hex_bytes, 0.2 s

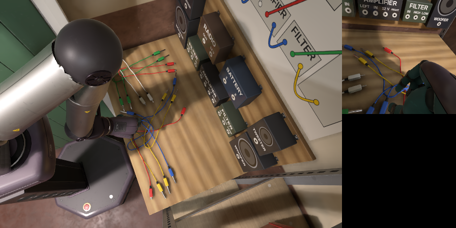R -120 802 235, 5 91 41, 99 0 -14, 12, tips 15 28 125, 15 66 126, 6 43 74, -10 40 66, -21 39 59. Base. Camera 892, 4 95 30, 100 -4 0

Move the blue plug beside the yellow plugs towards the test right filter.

80E8017E875C7A399CE21800800800800800800800800800800800800800800800800800800
